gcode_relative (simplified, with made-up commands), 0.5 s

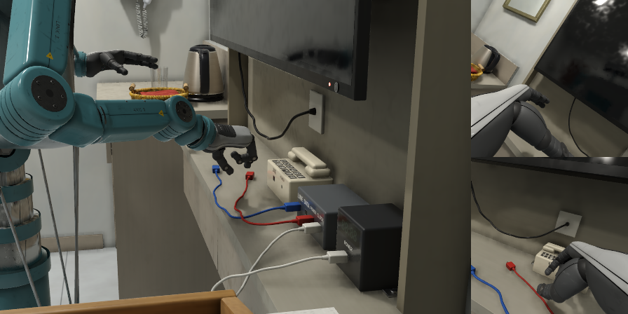R 406 -292 65, 40 39 -83, 90 -33 28, 11, tips 15 28 124, 16 66 126, 7 43 74. L 379 137 227, 47 -86 -18, -88 -45 -11, 96, tips 15 12 123, 21 -106 124, 4 -106 125. Base. Camera -257 -1345 405, 51 82 -25, 85 -53 0

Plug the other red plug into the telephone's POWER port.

T1 G91 G1 X31.0 Y40.4 Z-2.1 A14.1 B6.3 C-11.9 S11.2
